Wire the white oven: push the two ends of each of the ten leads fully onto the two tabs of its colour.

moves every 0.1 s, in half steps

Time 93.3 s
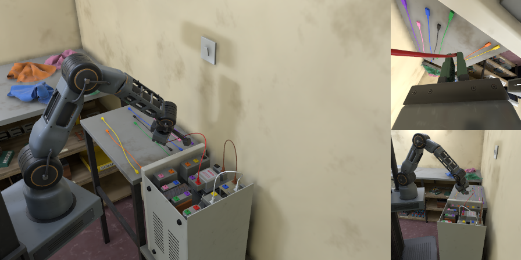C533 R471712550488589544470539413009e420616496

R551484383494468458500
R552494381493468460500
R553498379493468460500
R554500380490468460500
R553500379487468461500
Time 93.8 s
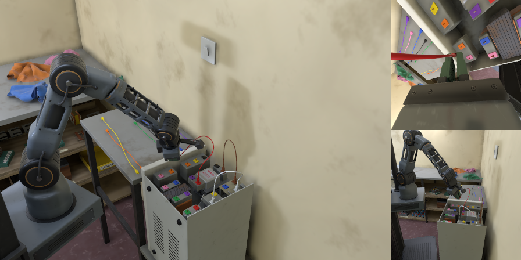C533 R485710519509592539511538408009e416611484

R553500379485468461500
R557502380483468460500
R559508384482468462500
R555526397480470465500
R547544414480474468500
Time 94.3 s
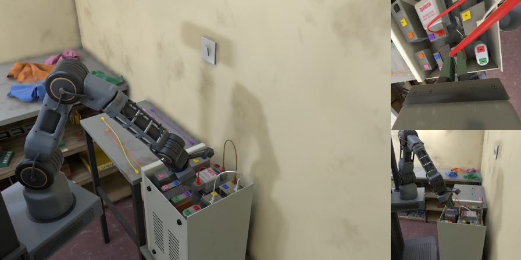C533 R499711489530590532547515413009e419612475

R535550439483480475500
R522546462488486482500
R509528482
hold
hold
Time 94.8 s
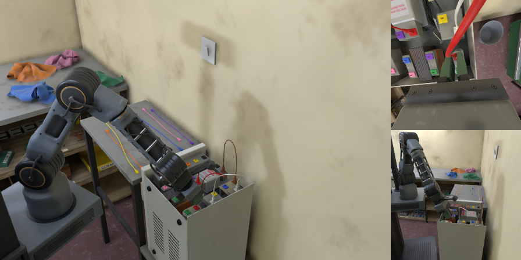C533 R504720480539588528557501418009e425616472

hold
R495512497499500497507
R488522492
R485524490501500498500
R488518492
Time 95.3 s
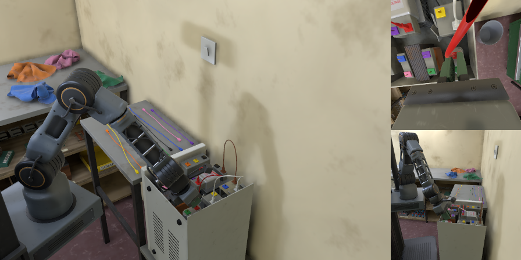C533 R502723478540587528557500418009e426617471

R493516496501500498500
R498514499
R500510500
R497506501499500502500
R496502499492500512500
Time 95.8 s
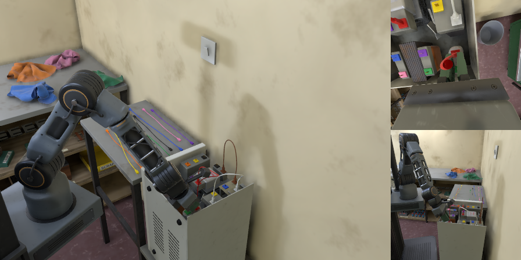C533 R501726478541587528557500418009e428618471

R492500497485498523500
R492498497479498532500
R492498497478500533500
R494498498484500525500
R494500498491500513500
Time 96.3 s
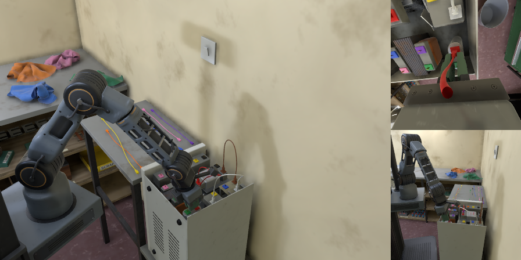C533 R500725477520597514558500418010e429619474

hold
R496502499499500502500
hold
R497500501499500502490
R499500502
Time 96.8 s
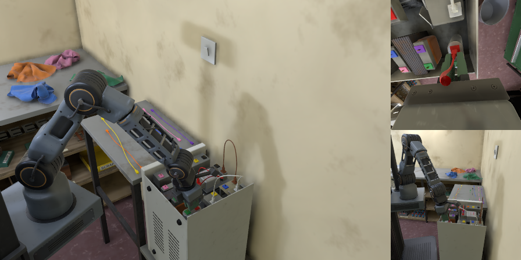C533 R500725477518598513557500418009e430619474

R502500504
hold
hold
hold
hold
R503508502
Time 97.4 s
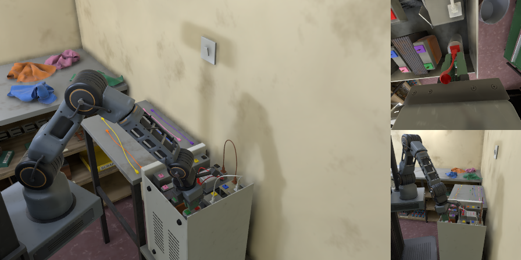C533 R500725477518598512557500418009e430619474

R502514501
R502520501
R502524501
R502526501
R501526503
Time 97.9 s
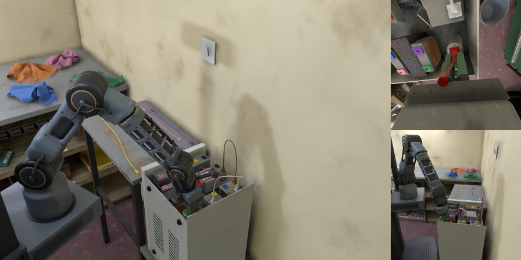C533 R500727477519597513557499418009e431620474

hold
hold
hold
R499520502
R499514502
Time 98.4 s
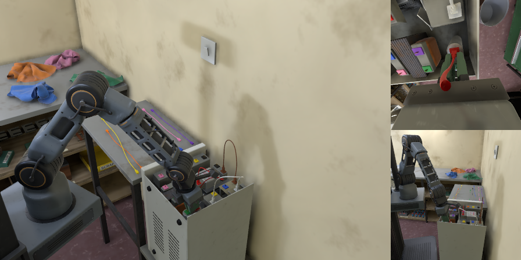C533 R501727477520597513557499418009e431620474

R499508502
R499504502499500504510
R499502502499500504509
hold
R499502502499500502500
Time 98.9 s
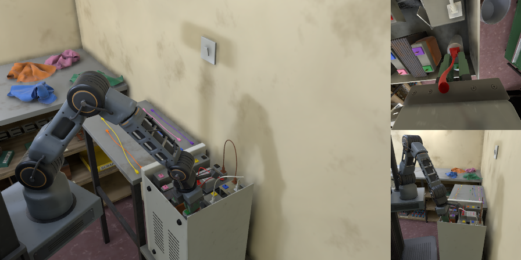C533 R500728477517598512557500418018e431620474

hold
hold
R499496497
R491478492
R481454485
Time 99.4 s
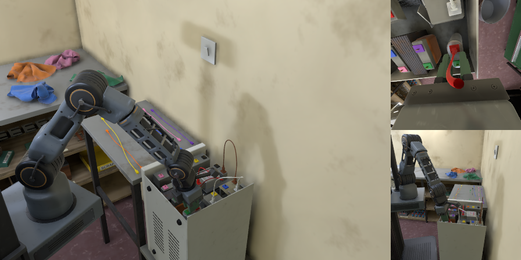C533 R499725476517598512557500418018e430619474

R477420485
R478392486500498500500
R485372490498496499500
R492364495496490495500
R498362503487474487500
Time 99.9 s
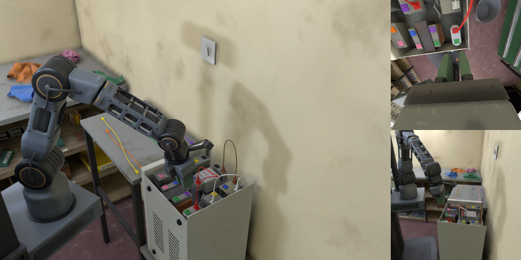C533 R495694473520597511562496421018e411609474

R500376514477460480500
R502432552472452477500
R504494589468448476500
R504538615467450478500
R503556624465452480500
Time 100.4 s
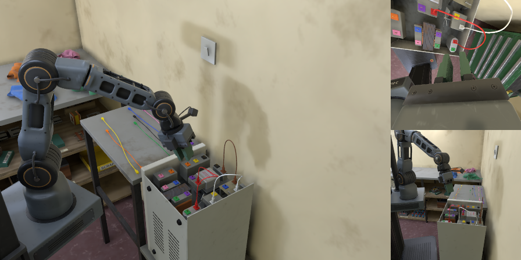C533 R495686493538593496584464460018e400606478

R503562624466454483500
R504564625464456486500
R503564624461456486500
R503564626459458485500
R503562626458458487500
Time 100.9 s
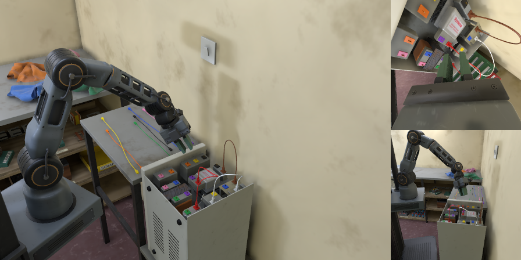C533 R497702526554583483584447511018e412611493

R503558626456460490516
R504542629455462492500
R503528634452462493500
R504524636451464494500
R505530635450466496500
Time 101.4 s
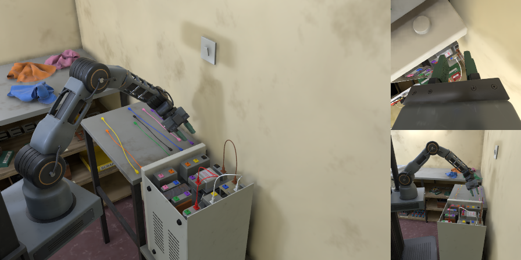C533 R498712561567568470569459560034e420628519

R506540630449468498500
R506550623449468498500
R509562604449472498500
R513568578452476500500
R515564539464482500500
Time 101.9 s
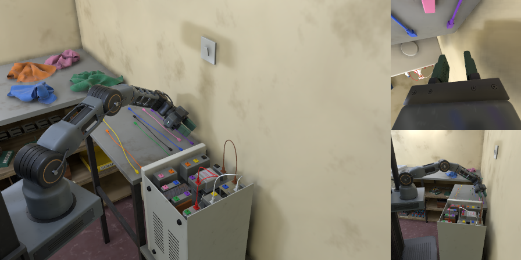C533 R500726589576552460551492586034e423662541

R514552507476488501500
R512530493487494501500
R506510494496498499500
hold
hold
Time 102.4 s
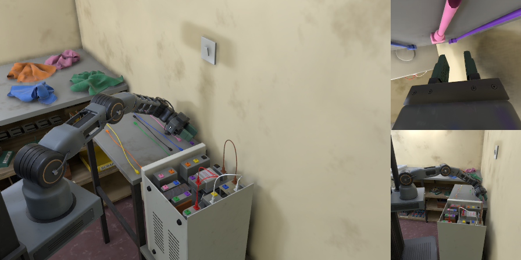C533 R501731588577548459547500588034e424671543

R503512502500500500488
R505524503
R503526502
R502520501
R500516500
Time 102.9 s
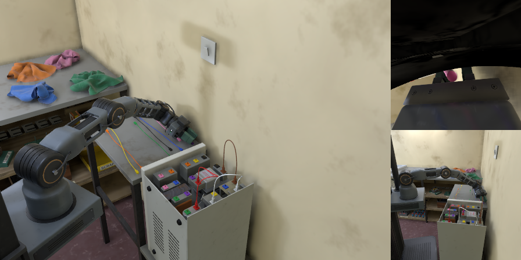C533 R502736589577548459547500588022e424677543

R500514500
hold
R500506500
R500506500501498503478
hold
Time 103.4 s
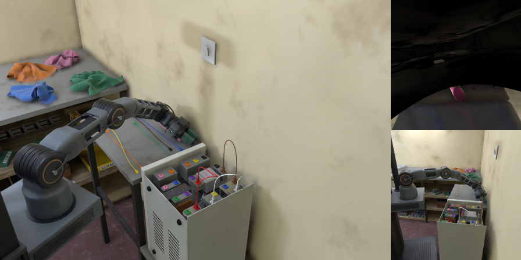C533 R502737589577548459547499588022e424677543

R500506500499500502500
hold
hold
hold
hold
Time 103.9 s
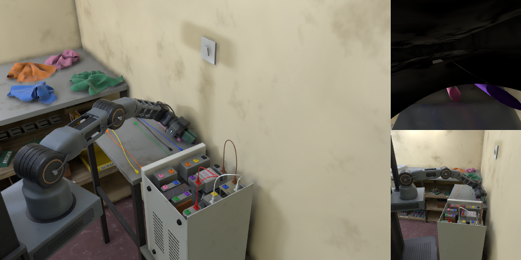C533 R502737589578548459547499588009e424678543

hold
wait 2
R501482496502500501500
R498458492507502500500
R500438478525510498500
R496442462544516495500
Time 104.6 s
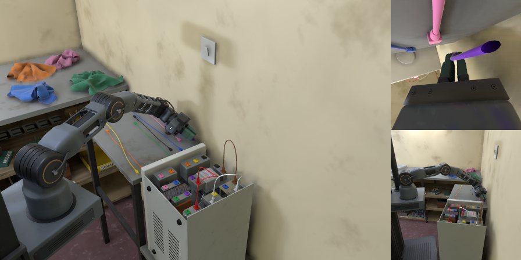C533 R502730587577551461549492587009e424667542

R497442450555522496500
R495442446560524496500
R496446445559528498500
R495452442558530499500
R497462438558530502500
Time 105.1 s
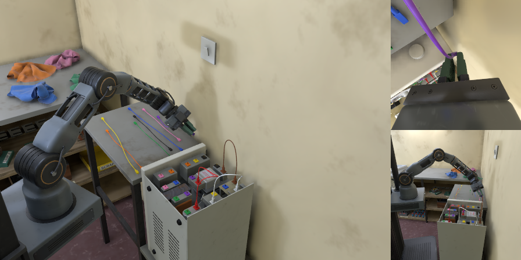C533 R501716573572565476564450558009e422638528

R498470434557532504500
R500480431556532506500
R501488429555534507500
R500494426554536509500
R500498423553536511500
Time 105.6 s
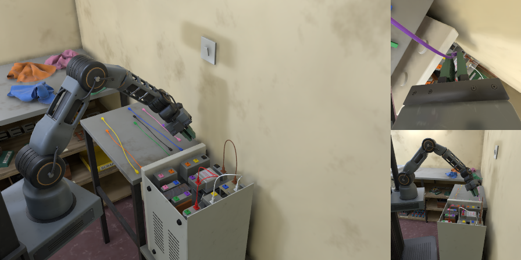C533 R501711554564577493577437506009e420622511

R501500422552538512500
R501500422550538516500
R502498425548538517500
R500500426547538519500
R502506435542536520500
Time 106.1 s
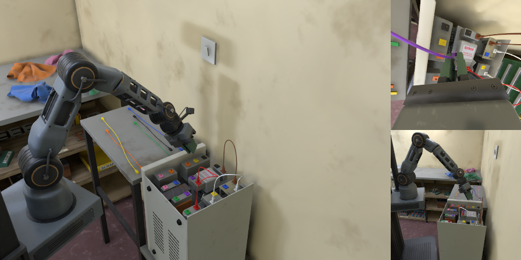C533 R500711534553584511577458453009e418615496

R503512445535534520500
R500520452532532521500
R498530456532532521500
R499536461530532520500
R501532469525526516500
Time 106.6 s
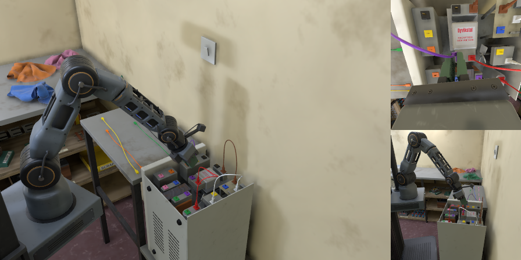C533 R501717521542588523563490423009e422615489

R500522481518518512500
R499512490
hold
hold
R492510497498502503507
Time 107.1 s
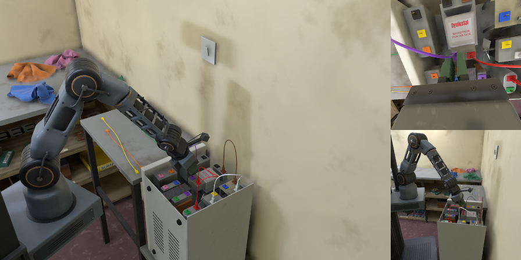C533 R501720518539588527558500418009e424616488

R486520493497502505500
R486522493
R488520492498500503500
R493516496
R497514498
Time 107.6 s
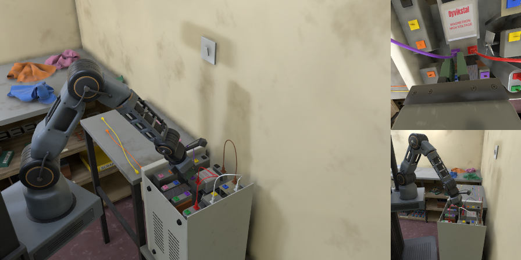C533 R498725517536590525557500418009e426617488

R500510500
R499506502501498503500
R497502501495498511500
R494500498487500520500
R492500497481500526500
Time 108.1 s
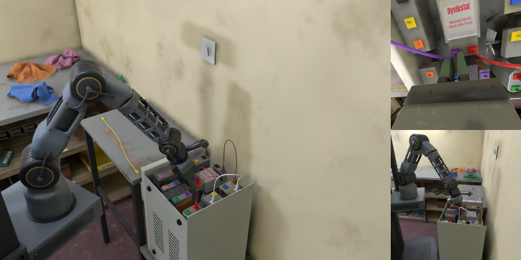C533 R498726516530593521557500418010e427618489

R492498497480500530500
R492498497481500528500
R494500498488500518500
hold
hold
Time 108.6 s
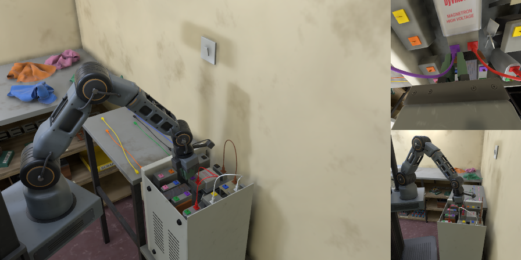C533 R497725516513599509557500418009e430621491

hold
R499502502499500502490
R502502504
hold
hold
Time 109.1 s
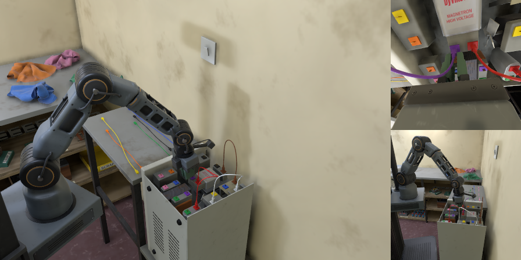C533 R497725516513599508557500418009e430621491

hold
hold
R503508502
R503516502
R502522501
R501526503
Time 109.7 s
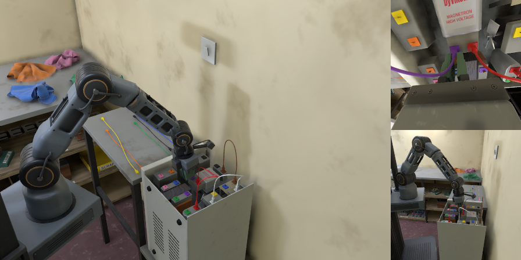C533 R497726516514599509557500418009e430621491

R501530503
R501532503
hold
hold
hold
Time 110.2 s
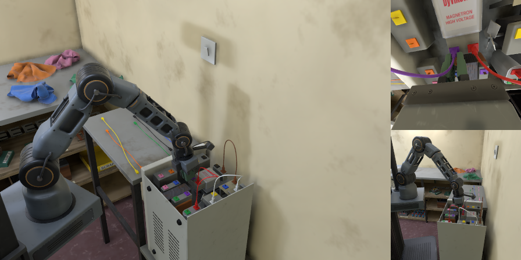C533 R497727516515598510557500418009e431622492

hold
R499520502
R499514502
R499506502
R500502500499498504510
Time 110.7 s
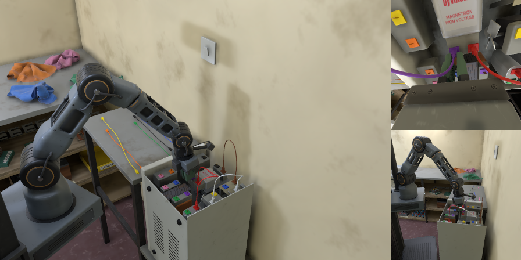C533 R497727516514599509557500418009e431622491

R500500500501498503509
hold
hold
R498496499
R490478493
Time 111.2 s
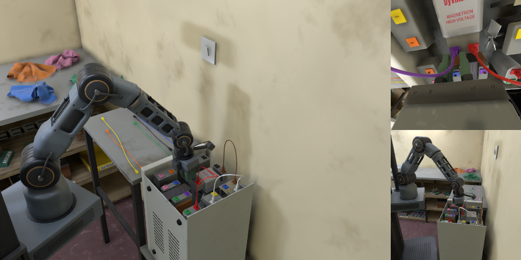C533 R497727516513599510557501418018e431622491

R480456487
R473424482500502500500
R475400484501504498500
R485380490508516498500
R494374506517532499500
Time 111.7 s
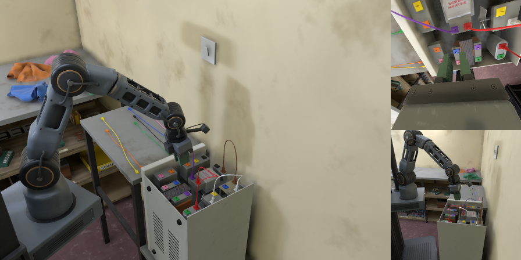C533 R491702512515598512550503414018e416612486

R494396549523542501500
R487432592525546502500
R485484622527546503500
R486528624528546504520
R487566615527542506500
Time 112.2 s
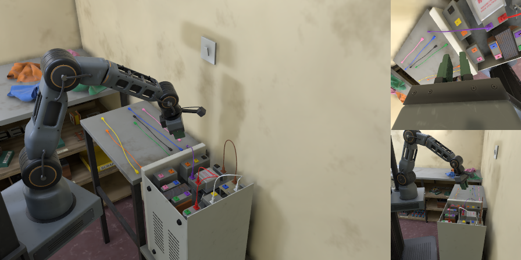C533 R488695538521594528512526404018e410610488

R486588606527540506500
R485592603527540506500
R485584610528540509500
R484572619528538509500
R485564622528536509500
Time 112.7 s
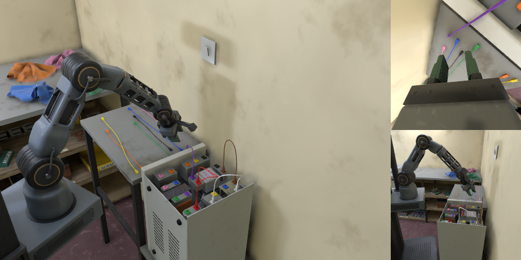C533 R484716567527587542476548415038e419618503

R490566603527534510500
R493570579524532511500
R501566546521524509500
R503554521514516504500
R506530506506508502500
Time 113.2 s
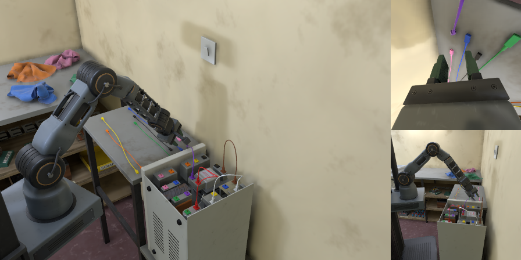C533 R484731582531581550455559432038e426630516

R503512502
hold
hold
R504498501503506509500
R508498503505514518500
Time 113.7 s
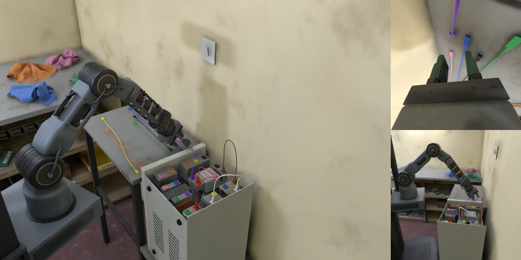C533 R484732582529581551451558435038e427631517

R514500504505522525500
R516500505505528532500
R518498505505534539500
R522496507505538544500
R522498507504540545500
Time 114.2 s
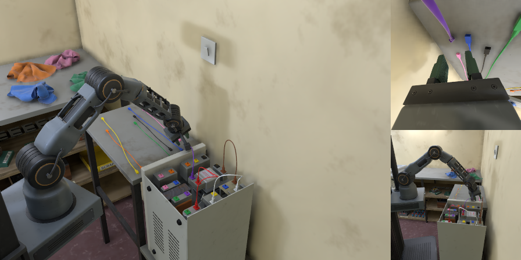C533 R489731584515586548419538456038e431635517

R522498507502540544500
R517496507500536540500
R516496505498532532500
R514498504498524525500
R509500504498518518500
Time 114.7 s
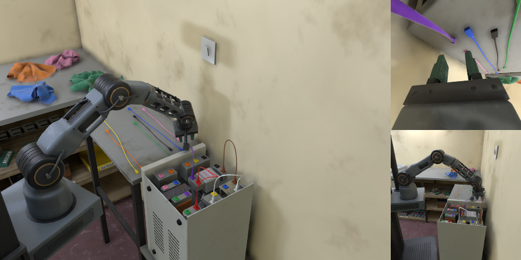C533 R493731585501589545402510482038e436641518

R503500502499510509500
hold
hold
hold
R498502499500492493500
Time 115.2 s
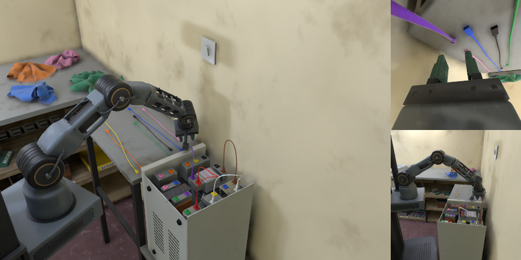C533 R494731585501589545402509484038e437642518

R494502498501484484500
R489504498502476475500
R489506495502470468500
R486508493500464460500
R484508492498460456500
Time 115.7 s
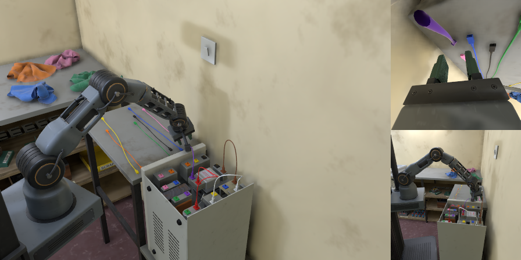C533 R491732584514587547416535459038e433638517

R483508493496460455500
R484508495495460456500
R487508494493466460500
R487506494491470466500
R489504495493478474500
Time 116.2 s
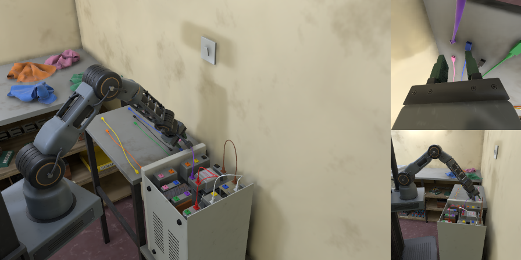C533 R487734583529582549449557435038e429634518

R493504496494484480500
hold
R500500500498496496500
R500500500
hold
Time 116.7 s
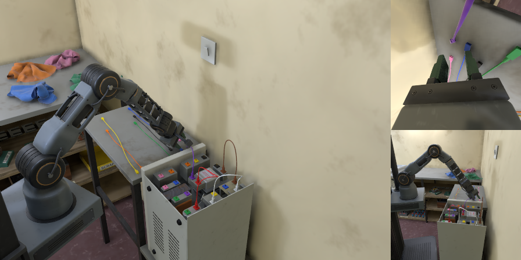C533 R486734582532581549457559431038e428633518

R500502500502500501478
R511508502
R519516503502500501500
R522518503
R521516501
